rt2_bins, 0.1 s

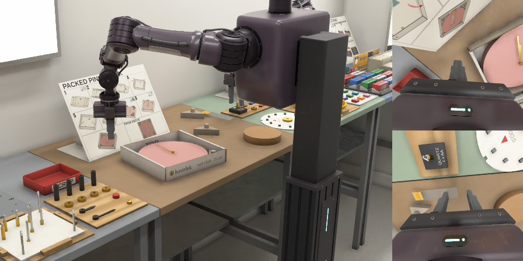R 515 -392 86, 0 0 -100, -100 -2 0, 45. L 544 281 101, 0 0 -100, -68 -73 0, 0. Base. Camera -956 1508 802, 63 -70 -33, -74 -67 1

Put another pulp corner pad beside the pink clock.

0 128 128 128 128 128 128 150 128 128 128 128 128 128 255 143 125 136
